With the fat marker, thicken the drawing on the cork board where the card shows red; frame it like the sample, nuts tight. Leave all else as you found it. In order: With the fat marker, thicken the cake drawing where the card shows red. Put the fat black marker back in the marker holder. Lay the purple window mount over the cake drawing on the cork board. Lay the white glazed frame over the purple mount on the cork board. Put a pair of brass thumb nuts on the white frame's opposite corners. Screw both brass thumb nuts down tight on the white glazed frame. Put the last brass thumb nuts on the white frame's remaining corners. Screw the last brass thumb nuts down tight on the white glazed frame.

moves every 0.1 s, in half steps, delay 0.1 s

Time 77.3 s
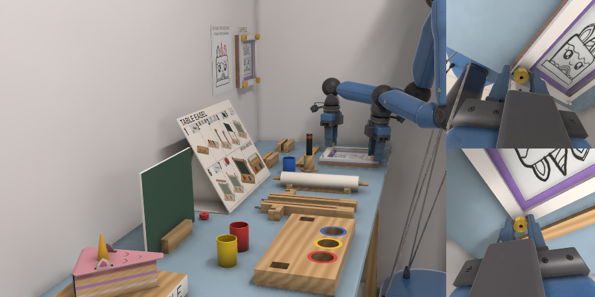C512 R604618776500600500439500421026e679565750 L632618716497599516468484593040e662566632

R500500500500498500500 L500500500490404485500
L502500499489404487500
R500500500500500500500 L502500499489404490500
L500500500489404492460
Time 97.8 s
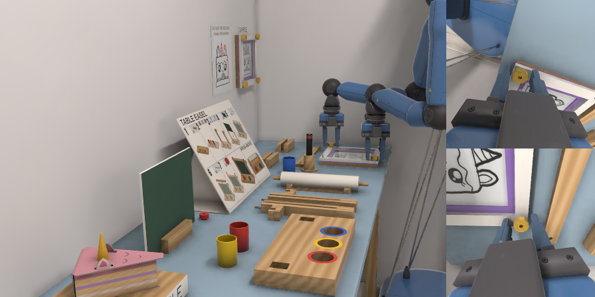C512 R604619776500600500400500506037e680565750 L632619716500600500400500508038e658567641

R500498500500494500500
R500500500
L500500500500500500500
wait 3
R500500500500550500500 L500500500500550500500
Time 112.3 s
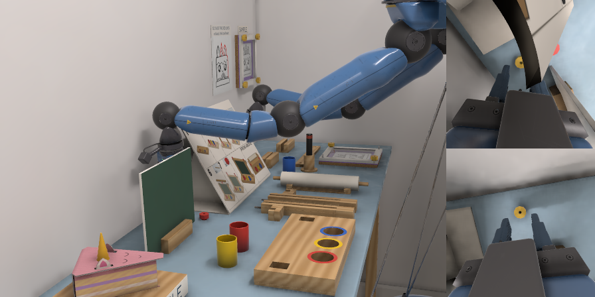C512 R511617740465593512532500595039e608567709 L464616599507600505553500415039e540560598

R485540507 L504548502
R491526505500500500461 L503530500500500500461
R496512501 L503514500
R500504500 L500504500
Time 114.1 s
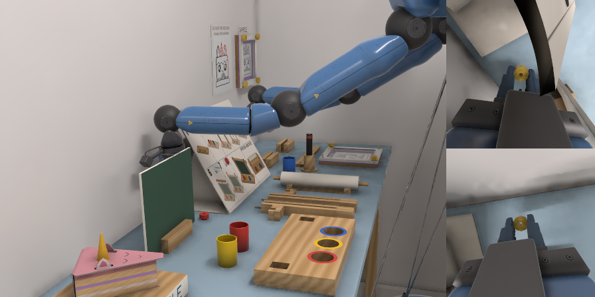C512 R508614741465593512532500595025e605554710 L465615600507600505553500415024e540552598

R500464500e500464500 L500462500e500462500
R500464500e500464500 L502462499e500462500
R500462500e500462500 L502464499e500462500
R502462499e502464499 L501462502e500462500
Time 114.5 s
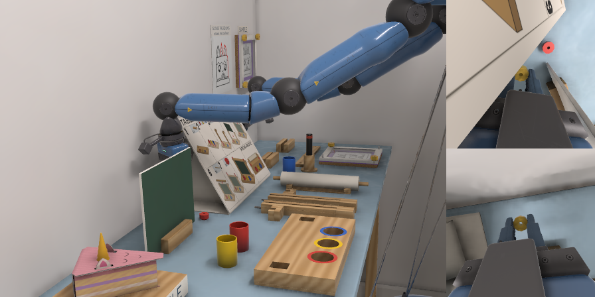C512 R508604741465593512532500595025e605544710 L465605600508600505553500415024e540541598

R502462499e503464500 L501460502e500462500
R500460500e501462502 L500460500e500462500
R500462500e500462500 L502464499e500462500
R500462500e501462502 L502462499e500462500
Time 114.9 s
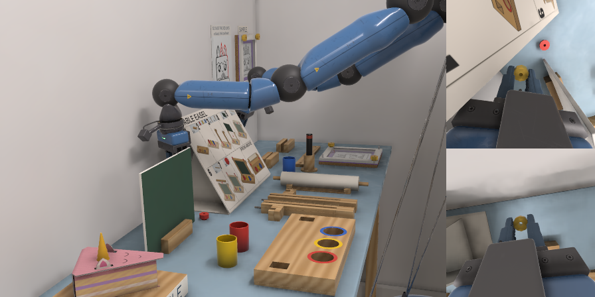C512 R508596741465593512532500595025e605535710 L465597600508600505553500415024e540533598

R500462500e501464502 L500462500e500462500
R501466502e501464502 L500466500e500462500
R501478502e501466502 L501478502e500464500
Re500482500 Le500480500
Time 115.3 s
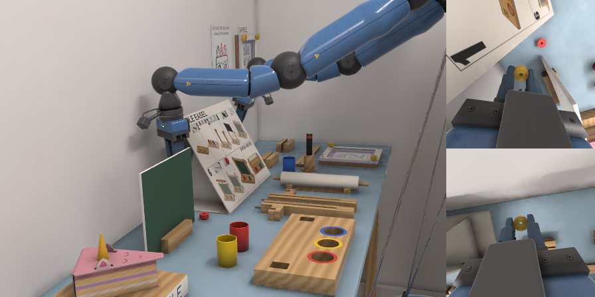C512 R508588741465593512532500595025e605527710 L465589600508600505553500415024e540525598

hold
hold
hold
L502498499
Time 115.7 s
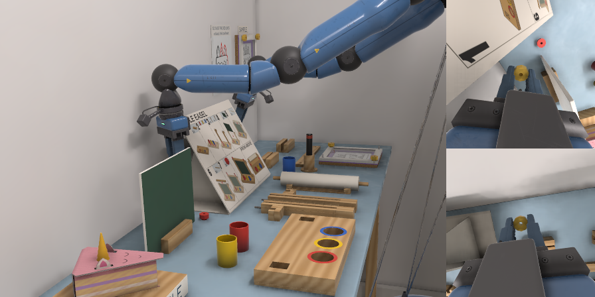C512 R508588741465593512532500595025e605527710 L465589600508600505553500415024e540524598

R507498499500498500500 L506494498
R523500502500496500500 L522480492
R541504505500496500500 L539470491500498503500
R558506507500494500500 L553470498498492507500
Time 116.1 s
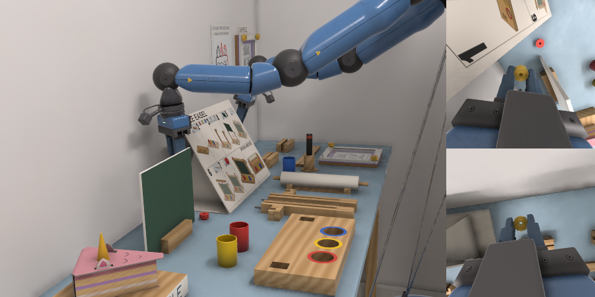C512 R510588741465593512531500595025e607530710 L467588599507600505553500415024e542528598

R569508508500492500500 L560472507499482511500
R579510511500490500500 L564478518499470514500
R581510511499490498500 L568486527500460516500
R581510511499490498500 L574492537504454517500
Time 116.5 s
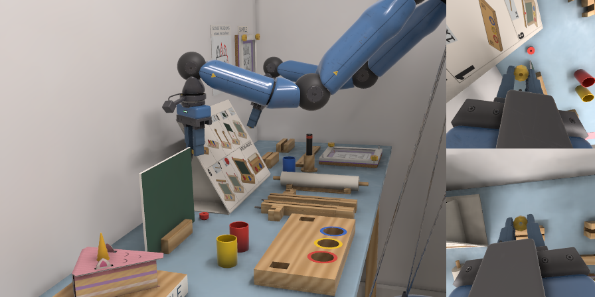C512 R525590743464593510525500597025e620544709 L479582600498600504564504423024e557544598

R583510512499490498500 L579496549508448519500
R584512511500490500500 L586500561512442518500
R583510512502490499500 L591504567517438517500
R581510511500490497500 L594510573520436512500
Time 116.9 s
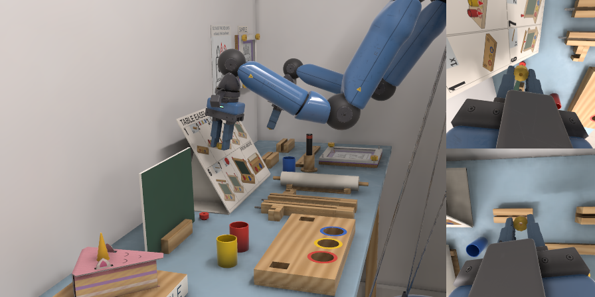C512 R546593746464593506517500599025e639556708 L499581613480598505589521460024e585561603

R581510511499490498500 L595512578525434505500
R583512512500490500500 L593514579526434500500
R583512512500490500500 L593518582526436494500
R583510510500490500500 L593520585527438488500
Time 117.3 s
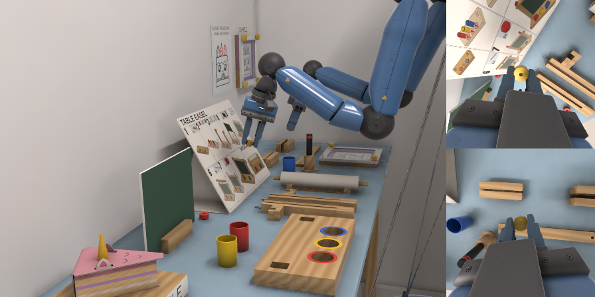C512 R564596749464593503509500600025e652561705 L520583630472595510596527512024e606565603

R583510510500490500500 L593520585526436484500
R581512511499490498500 L593520585523436481500
R583512512500490497500 L592522587521436478500
R583510512502490499500 L588522588517436476500
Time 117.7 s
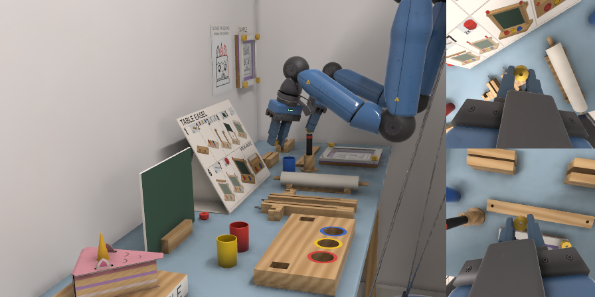C512 R582598751464593500501500600025e663564700 L540588648477596514580510560024e615566600

R581510511500490500500 L586524590514436476500
R581510511500490500500 L586524590509434477500
R583510512500490500500 L585522591505434478500
R583510512500490500500 L582522593501434479500
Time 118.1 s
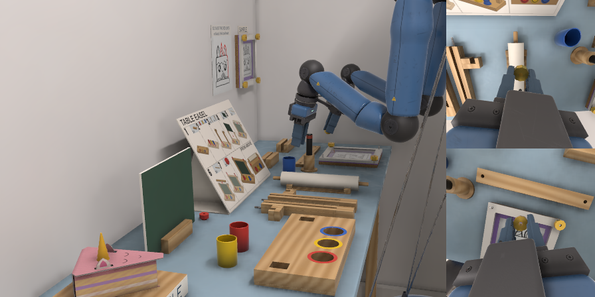C512 R601600754464593498493500600025e672566694 L559593667486598513541494591024e613566603

R581512511500490500500 L579524596496432480500
R581512511500490500500 L575524598492432484500
R581510511500490500500 L571524599489432486500
R583510512500490500500 L564522603485432491500
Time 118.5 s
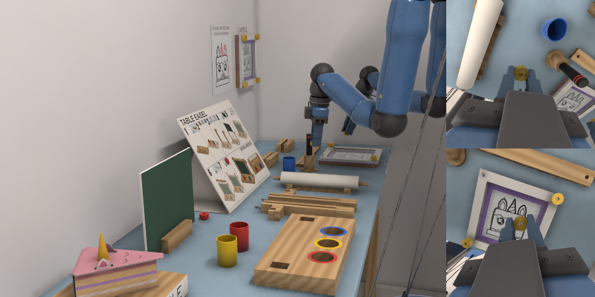C512 R617602756463593495486500599025e676566690 L575597685493600505496495600024e610565614

R583512512499490498500 L556522606486434496500
R581512511500490500500 L547522611493434501500
R579510511500490500500 L535520616499432506500
R572508509502492499500 L521518617502434506500
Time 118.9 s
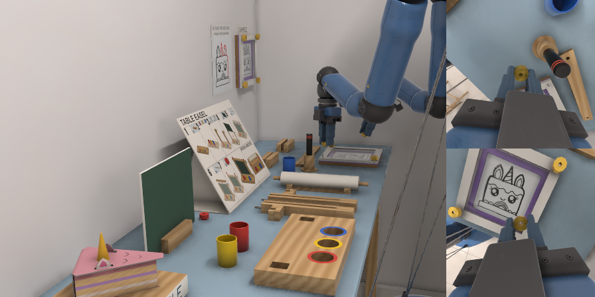C512 R636605758463593492478500598025e677566687 L587603708497600493447504585024e608558636

R559506509502494499500 L506518609502442506500
R543506506499494498500 L496512583501456504500
R528504506 L492506556503472503500
R513500503500498500500 L494502528
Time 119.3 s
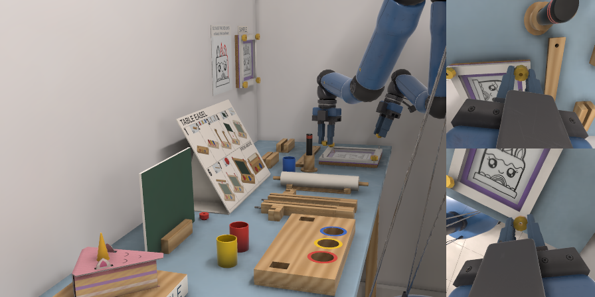C512 R650607760464593490473500596025e677566688 L589607732496600491415501552024e606542659

R504498499
L500498500500500500500
L500498500
hold
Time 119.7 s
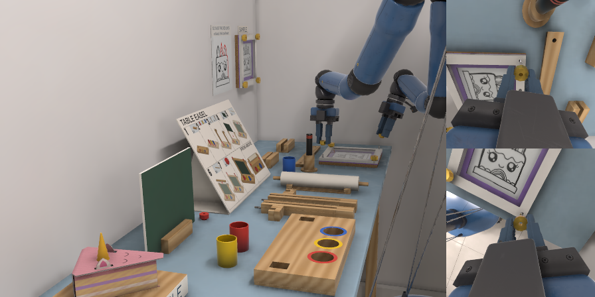C512 R651607760464593490472500596025e677566688 L589607734496600492413500550024e606541661

hold
R487514497 L499516498
R479528494 L498532494
R485532494 L498538494
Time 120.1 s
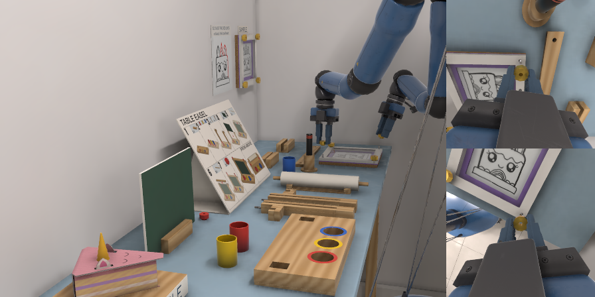C512 R649609760464593489472500596025e677566687 L589610734496600492413500550024e605541661

R494530499 L499534498
R500522500 L500522500
R500514500 L500512500
R500508500 L500508500
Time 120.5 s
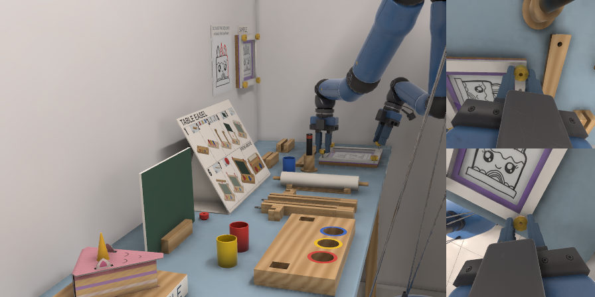C512 R648615760464593490472500596025e677566687 L588616733496600492413500550024e605540661

R500508500 L500506500
L500504500
hold
hold
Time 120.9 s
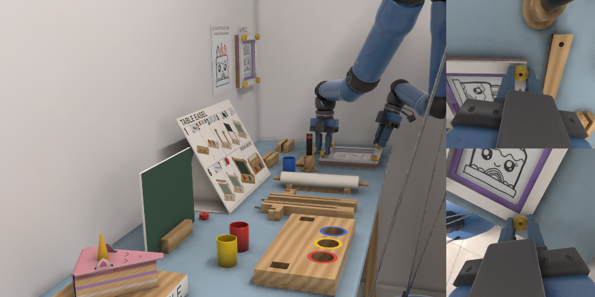C512 R648616760464593489472500596024e677566686 L588617734496600492413500550024e605540662

hold
hold
hold
L499498498
hold
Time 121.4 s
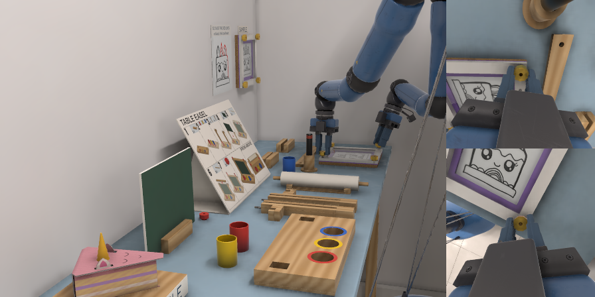C512 R648616760464593490472500596024e677566686 L588617734496600492413500550024e605540662

hold
R500504500 L500504500
R500510500500500500515 L500508500500500500515
L500506500
